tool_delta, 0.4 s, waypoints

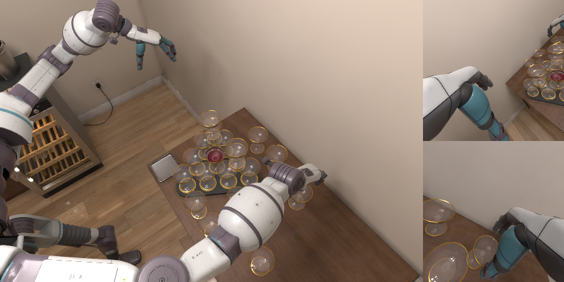R 236 984 461, 1 100 0, 88 -1 48, 99, tips 22 -2 153, 30 117 155, 5 118 155. L -306 718 926, 0 100 0, -96 0 -29, 119, tips 21 13 152, 30 -130 154, 6 -130 154. Camera 1123, -9 81 58, 99 11 0

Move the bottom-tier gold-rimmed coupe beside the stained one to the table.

R523471428501501500468t500517500i500483500m500483500 L500501499500500500500
